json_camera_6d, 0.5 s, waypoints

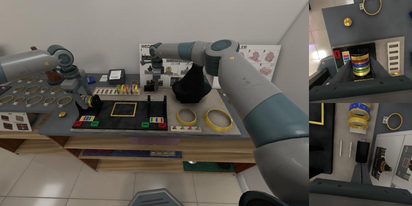R 14 -107 812, 0 70 72, 3 -72 70, 4. L -375 -9 643, 0 69 72, 2 -72 69, 74. Base. Head -6 46. Camera 550, 0 -69 -72
{"right": {"position": [0.014, -0.107, 0.812], "rotation": [-1.000, -0.025, 0.018, 0.031, -0.717, 0.697], "gripper": 0.004}, "left": {"position": [-0.375, -0.009, 0.643], "rotation": [-1.000, -0.015, 0.009, 0.017, -0.723, 0.691], "gripper": 0.074}, "base": [0.000, 0.000, 0.000], "head": [-0.108, 0.799]}

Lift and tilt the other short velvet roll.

{"right": {"position": [0.014, -0.117, 0.801], "rotation": [-1.000, -0.017, 0.017, 0.024, -0.721, 0.693], "gripper": 0.000}, "left": {"position": [-0.375, -0.009, 0.644], "rotation": [-1.000, -0.019, 0.007, 0.018, -0.716, 0.697], "gripper": 0.074}, "base": [0.000, 0.000, 0.001], "head": [-0.108, 0.799]}
